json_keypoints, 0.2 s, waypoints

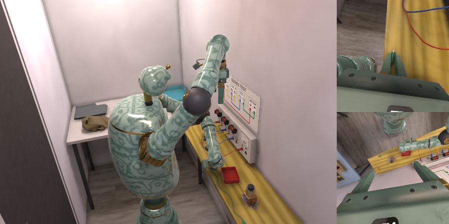R 333 -101 587, 0 0 -100, 0 100 0, 110. L 349 131 17, -1 67 -74, 100 1 0, 12. Base. Camera 80 -1139 1072, 3 89 -46, 99 -8 -8
{"right": {"points": [333.7, -101.1, 707.0, 333.2, -166.1, 587.0, 333.1, -36.1, 587.0]}, "left": {"points": [350.1, 50.4, 106.2, 365.4, 131.3, 17.4, 333.4, 130.8, 17.2]}, "base": [0.0, 0.0, 0.000]}

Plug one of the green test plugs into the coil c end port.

{"right": {"points": [333.5, -101.1, 707.0, 333.1, -166.1, 587.0, 333.0, -36.1, 587.0]}, "left": {"points": [350.8, 50.6, 106.0, 359.7, 131.3, 17.2, 339.7, 131.0, 17.1]}}
